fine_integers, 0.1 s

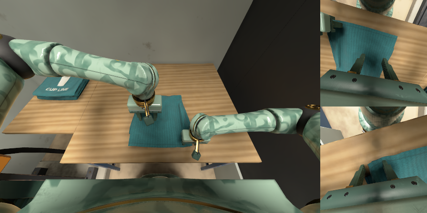R 304 -149 16, 1 1 -100, 2 100 1, 50. L 363 51 172, 0 1 -100, 0 100 1, 49. Base. Head 0 55. Camera 145 0 565, 57 0 -82, 0 -100 0
30420,-14878,1623,261,31310,152,4972,36346,5146,17234,-73,31396,131,4910,0,0,0,8,9584

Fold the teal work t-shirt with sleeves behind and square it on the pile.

30356,-14971,1384,260,31313,15,972,36360,5145,17241,-71,31398,131,4910,2,4,1,14,9578
